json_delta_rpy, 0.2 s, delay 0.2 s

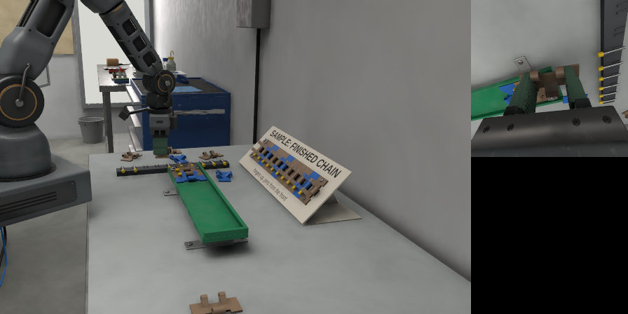R 433 -38 114, 0 1 -100, 62 78 1, 42. Base. Camera -300 -1019 459, 70 65 -29, 69 -72 2

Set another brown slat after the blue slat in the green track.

{"arm": {"position": {"x": -6.8, "y": -47.9, "z": -4.0}, "rotation": {"roll": -0.2, "pitch": -0.2, "yaw": -22.8}, "grip": 0.34}}
